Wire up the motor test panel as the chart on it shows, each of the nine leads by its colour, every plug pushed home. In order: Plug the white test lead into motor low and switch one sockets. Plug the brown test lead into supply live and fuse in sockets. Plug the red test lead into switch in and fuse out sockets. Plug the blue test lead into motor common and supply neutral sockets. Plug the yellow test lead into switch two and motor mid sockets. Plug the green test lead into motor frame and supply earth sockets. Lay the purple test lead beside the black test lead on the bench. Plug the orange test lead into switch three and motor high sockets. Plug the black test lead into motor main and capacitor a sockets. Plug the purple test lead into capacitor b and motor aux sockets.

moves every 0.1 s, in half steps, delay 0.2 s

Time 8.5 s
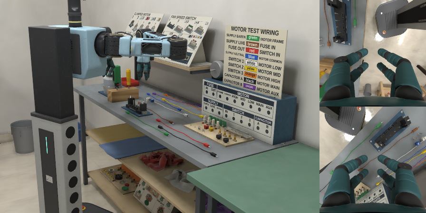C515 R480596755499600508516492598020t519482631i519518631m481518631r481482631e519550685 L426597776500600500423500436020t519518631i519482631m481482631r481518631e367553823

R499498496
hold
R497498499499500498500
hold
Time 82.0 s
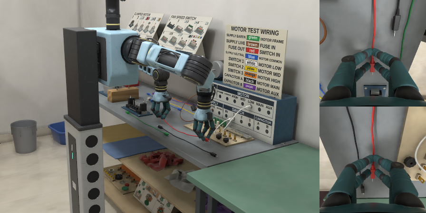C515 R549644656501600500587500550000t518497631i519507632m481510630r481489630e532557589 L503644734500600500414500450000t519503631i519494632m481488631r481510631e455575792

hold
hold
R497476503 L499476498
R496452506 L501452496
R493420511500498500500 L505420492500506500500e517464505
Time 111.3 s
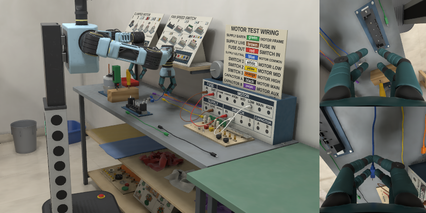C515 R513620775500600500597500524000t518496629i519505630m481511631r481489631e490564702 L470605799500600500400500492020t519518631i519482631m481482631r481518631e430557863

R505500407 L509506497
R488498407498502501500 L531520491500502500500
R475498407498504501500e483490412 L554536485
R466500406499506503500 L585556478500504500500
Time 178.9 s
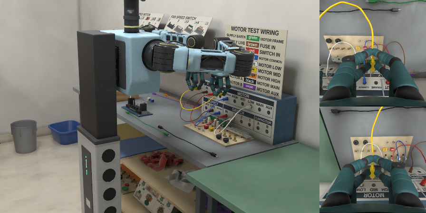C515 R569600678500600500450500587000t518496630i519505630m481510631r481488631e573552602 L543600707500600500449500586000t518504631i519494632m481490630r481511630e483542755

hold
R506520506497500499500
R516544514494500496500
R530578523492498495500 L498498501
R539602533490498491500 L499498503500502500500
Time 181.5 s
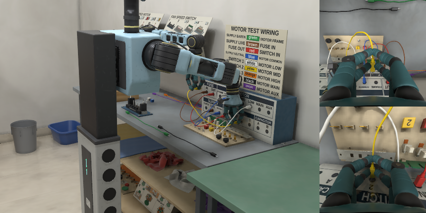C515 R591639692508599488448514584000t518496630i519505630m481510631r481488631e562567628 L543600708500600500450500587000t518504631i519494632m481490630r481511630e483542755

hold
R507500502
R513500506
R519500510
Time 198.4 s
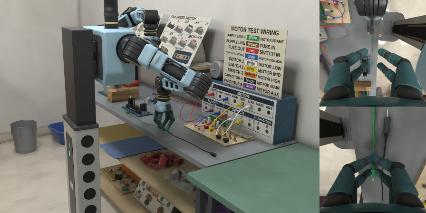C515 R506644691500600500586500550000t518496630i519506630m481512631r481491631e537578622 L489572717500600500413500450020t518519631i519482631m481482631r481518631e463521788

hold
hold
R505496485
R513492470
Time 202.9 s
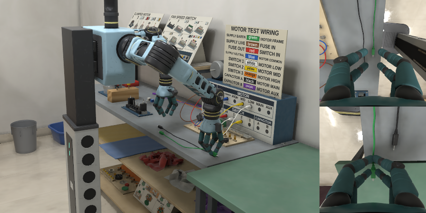C515 R550640606500600500587500550000t518496630i519506630m481512631r481491631e500542566 L507626684500600500413500450020t518519631i519482631m481482631r481518631e491545754

L491592505500504500500e501542485
L493590505
L495576504
L496562501
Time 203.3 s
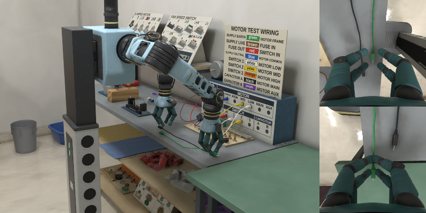C515 R550640606500600500587500550000t518496630i519506630m481512631r481491631e500542566 L507640685500600500412500452020t518519631i519482631m481482631r481518631e492551753

L496544501
L498530501
hold
L498506501
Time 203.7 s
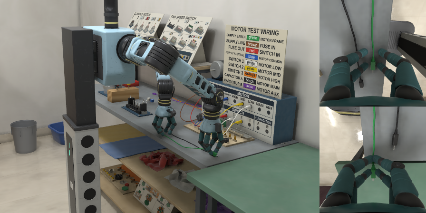C515 R550640606500600500587500550000t518496630i519506630m481512631r481491631e500542566 L506650685499600501412500452020t518519631i519482631m481482631r481518631e491558750

hold
Lt500499500
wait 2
L497502503t500495500i500504500m500504500r500495500
L497504503
Li500504500m500504500
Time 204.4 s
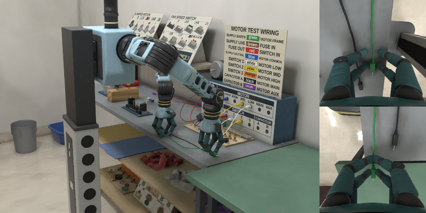C515 R550640606500600500587500550000t518496630i519506630m481512631r481491631e500543566 L506651685500600500412500452020t518518631i519482631m481482631r481518631e491559750

Lt500495500i500504500m500504500r500495500
R499498503 Li500504500m500504500
Lt500495500i500504500m500505500r500495500
Lt500495500i500504500m500499500r500501500
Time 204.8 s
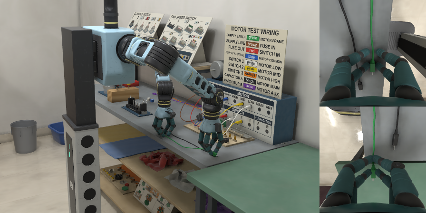C515 R550640606500600500587500550000t518496630i519506630m481512631r481491631e500543566 L506651685500600500412500452010t518513631i519486631m481486631r481513631e491559750

Lt500495500i500504500m500499500r500500499
Lt500495500i500504500
Lt500495500i500504500
Lt500495500i500505500r500501500
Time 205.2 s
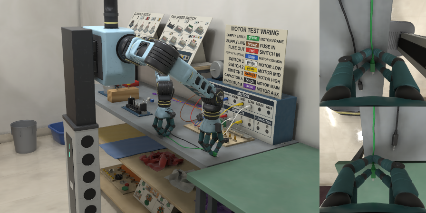C515 R550640606500600500587500550000t518496630i519506630m481512631r481491631e500543566 L506651685500600500412500452000t518507631i519491631m481486631r481514631e491559750

Lt500494500
Li500506500
Li500507499
Li500509499
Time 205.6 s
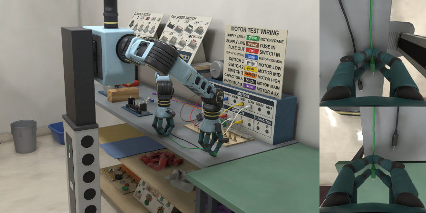C515 R550640606500600500587500550000t518496630i519506630m481512631r481491631e500543566 L506650685500600500412500452000t518505632i519491632m481486631r481514631e491559750

Lt500486493i500518491m500515494r500486495
Lt500476486i500531479m500529484r500472485
Lt500469478i500540467m500537474r500464475
L498500501t500471480m500536475r500465476
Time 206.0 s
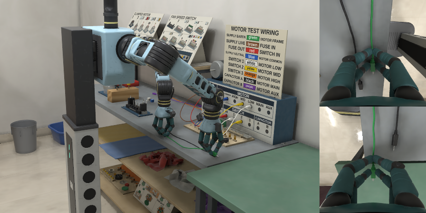C515 R550640606500600500587500550000t518496630i519506630m481512631r481491631e500543566 L506650685500600500412500452000t518505633i519493633m481489630r481512630e491558750

L498492501i500539469
L498480501
L499466498
L499458498
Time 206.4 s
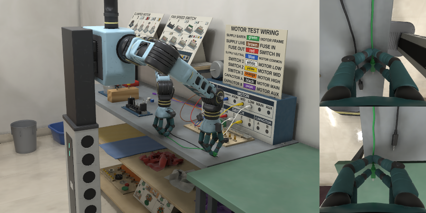C515 R550640606500600500587500550000t518496630i519506630m481512631r481491631e500543566 L506650685500600500412500452000t518503632i519494632m481490630r481511630e491558750

L499456496e503472503
L499468498
hold
hold
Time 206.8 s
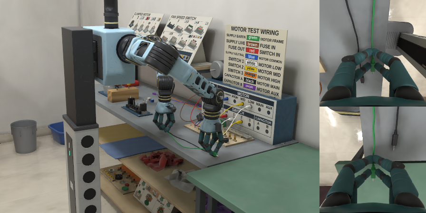C515 R550640606500600500587500550000t518496630i519506630m481512631r481491631e500543566 L507644684500600500412500452000t518503632i519494632m481490630r481511630e491555751

hold
hold
R495480504 L497478499
R494460506500498500500 L501454496
R493436517500496500500 L502424495497502499500
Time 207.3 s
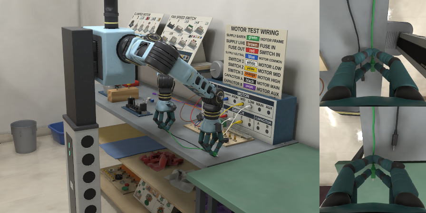C515 R550640606500600500587500550000t518496630i519506630m481512631r481491631e500543566 L507642684500600500412500452000t518503632i519494632m481490630r481511630e492554751

R493422532500490500500 L503408497497504499500
R495420562500476500500 L506406504495508498500
R498428590500460500500 L507412514494514496500e491452533
R504440616500446500500 L509428531488522491500
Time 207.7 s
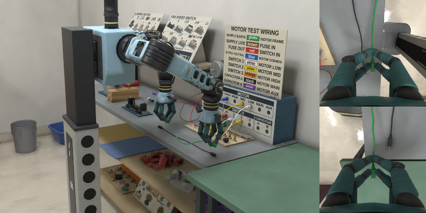C515 R549630609500600500585500552000t518496630i519506630m481512631r481491631e497541566 L507630683501600499412500453000t518503632i519494632m481490630r481511630e492549753

R505452632501438502500 L508444546485532488500
R505460632501436502500 L509464567478546480500
R505464626500440500500 L508478582473558473500
R503466614500446500500 L507490597470570464500
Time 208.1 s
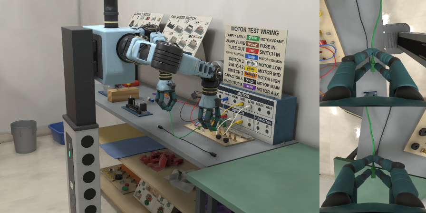C515 R550620627500600500566500575000t518496630i519506630m481512631r481491631e504543568 L509619688505600492406502465000t518503632i519494632m481490630r481511630e489542762

R503468607502448499500 L506496604470574458500
R503470603502450499500 L506500606472576453500e372510627
R503472603502450499500 L507502608475574447500
R503472601500452500500e571520574 L506502606477574442500
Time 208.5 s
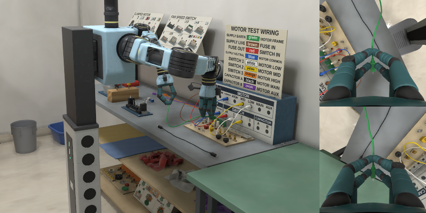C515 R551615646500600500539500592000t518496630i519506630m481512631r481491631e518549576 L511617703518594471402519502000t518503632i519494632m481490630r481511630e475542784

R503470601500452500500e570510581 L506502606479570437500
R503470601500452500500e565508585 L508504605482564432500
R503470603502450499500 L513506606486558431500
R505470609502448499500 L525518604489550434500
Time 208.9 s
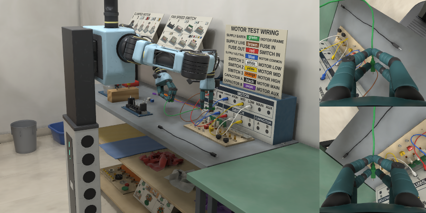C515 R552610663500600500512500599000t518496630i519506630m481512631r481491631e530553588 L513617720529581449421551534000t518503632i519494632m481490630r481511630e452545800

R506468617501442497500 L539534601491544439500
R508464627501438497500 L557556594493534451500
R507462631502436499500 L574570588495524462500
R504466618502444499500 L587572575496514472500
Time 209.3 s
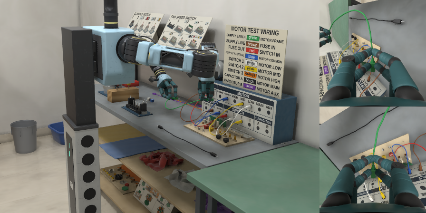C515 R553605681500600500481500598000t518496630i519506630m481512631r481491631e539554603 L518620737539564434456576548000t518503632i519494632m481490630r481511630e434554805

R503474590502456499500 L593566564499508479500e571566466
R500484553501472497500 L592554543500504487500e579552461
L591542527e586540456
L581532507
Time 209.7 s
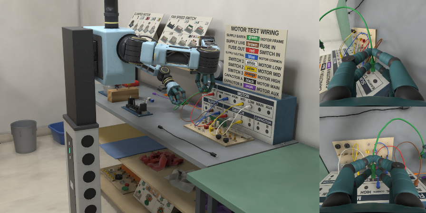C515 R555600700499600500453500588000t518496630i519506630m481512631r481491631e545553623 L532632750542556428473583549000t518503632i519494632m481490630r481511630e439567801

R499498498502500499500 L571526496
L555520488
L538514488
L523508492
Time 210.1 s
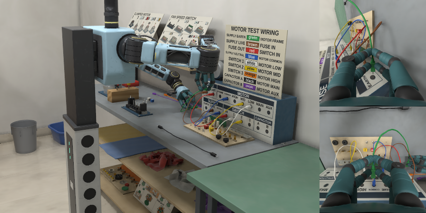C515 R555600702500600500449500586000t518496630i519506630m481512631r481491631e545552626 L545638752542555428474584548000t518503632i519494632m481490630r481511630e452573794

L511502494
L502500495502500499500
R497500499
hold
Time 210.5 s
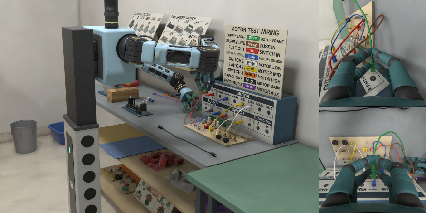C515 R555600702500600500449500586000t518496630i519506630m481512631r481491631e545552626 L549639751542555428474583549000t518503632i519494632m481490630r481511630e457575790

hold
hold
hold
R499498496 L499496498
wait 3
